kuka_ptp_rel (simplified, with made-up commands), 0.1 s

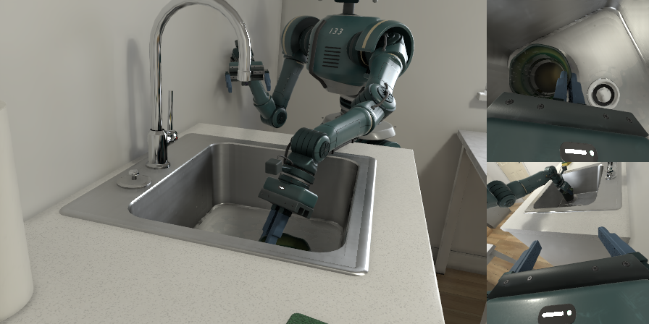R joints 18 -3 -13 129 52 -92 158, 404 18 276, 32 87 -38, 93 -37 -6, 110. L joints 60 40 -35 28 -129 52 -16, 651 577 82, 52 17 -84, 13 -98 -12, 6. Torso joints 367. Camera 1041 1193 505, -44 -83 -34, -89 46 4

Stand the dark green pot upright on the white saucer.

L: PTP_REL {A1 0.09, A2 -0.52, A3 -0.03, A4 -1.18, A5 0.16, A6 -0.78, A7 -0.56}
L: GRIP(0.1)
